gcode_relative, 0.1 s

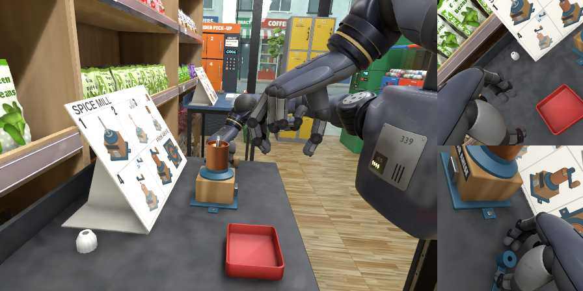R 456 -294 862, -1 0 -100, 81 59 0, 41, tips 15 16 124, 23 73 125, 6 73 126, -10 41 64, -22 40 58. L 405 140 1081, 1 0 -100, -97 25 -1, 46, tips 15 -16 124, 24 -77 125, 6 -78 125, -10 -40 66, -21 -39 59. Base. Camera 539 512 1198, -8 -95 -31, -100 7 4

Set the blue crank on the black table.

T1 G91 G1 X0.7 Y3.0 Z13.7 A0.0 B0.0 C-0.7 S38.3
T1 M100 (thumb) 0.5 1.7 0.0
T2 G91 G1 X0.0 Y0.0 Z0.0 A0.0 B0.0 C0.0 S46.5
